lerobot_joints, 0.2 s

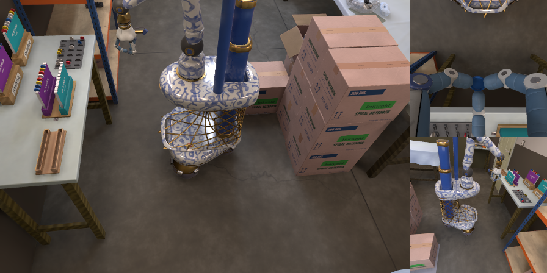R joints 19 -2 11 126 0 57 -68, 368 -42 877, -1 0 -100, 50 87 0, 17, tips 0 -18 133, 14 8 132, -14 8 132. Torso joints 380. Base. Camera 207 1260 1915, -12 -58 -80, -99 12 6
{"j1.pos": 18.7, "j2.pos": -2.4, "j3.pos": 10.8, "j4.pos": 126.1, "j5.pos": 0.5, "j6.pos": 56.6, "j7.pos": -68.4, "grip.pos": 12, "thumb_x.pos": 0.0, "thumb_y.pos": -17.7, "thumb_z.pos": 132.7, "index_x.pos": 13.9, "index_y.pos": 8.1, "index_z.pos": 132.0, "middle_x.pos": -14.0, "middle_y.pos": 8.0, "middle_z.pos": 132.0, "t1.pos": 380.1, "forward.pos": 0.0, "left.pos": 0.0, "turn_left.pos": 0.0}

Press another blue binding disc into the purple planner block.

{"j1.pos": 18.8, "j2.pos": -1.9, "j3.pos": 10.9, "j4.pos": 126.5, "j5.pos": 0.4, "j6.pos": 55.7, "j7.pos": -68.3, "grip.pos": 2, "thumb_x.pos": 0.0, "thumb_y.pos": -14.4, "thumb_z.pos": 130.5, "index_x.pos": 10.9, "index_y.pos": 4.1, "index_z.pos": 130.1, "middle_x.pos": -10.6, "middle_y.pos": 5.1, "middle_z.pos": 129.9, "t1.pos": 405.5, "forward.pos": 0.0, "left.pos": 0.0, "turn_left.pos": 0.0}
